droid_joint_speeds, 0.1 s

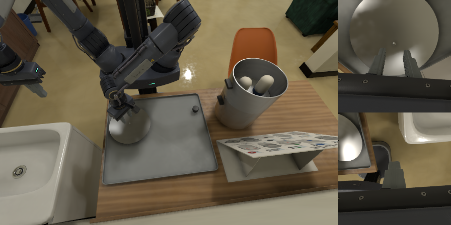R joints -40 7 -48 94 -15 79 -5, 399 -320 290, 0 0 -100, 0 -100 0, 0. L joints -20 54 26 94 -44 59 -61, 412 -69 83, 0 0 -100, 75 -66 0, 32. Torso joints 518. Base. Camera 784 89 735, -50 6 -86, 11 99 1

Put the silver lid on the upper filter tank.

[0.00, 0.00, 0.00, 0.00, 0.00, 0.00, 0.00, 1.00, 0.02, 0.07, -0.05, 0.03, -0.06, -0.10, 0.02, 0.71, -0.001, 0.000, 0.000, 0.00]
